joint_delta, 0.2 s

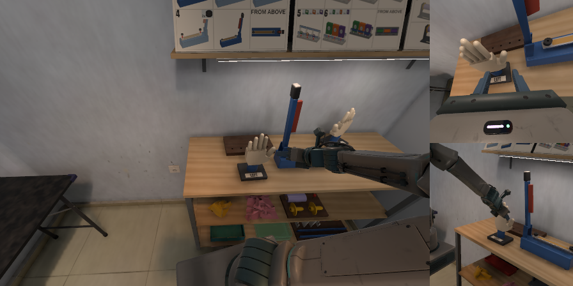R joints -50 -29 -97 133 -139 -21 -75, 398 -275 219, 76 8 -65, -14 -95 -29, 48. Torso joints 544. Base. Camera 5 129 704, 73 -18 -66, -24 -97 0

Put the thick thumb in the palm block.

R653535621534498480473532 B500500500
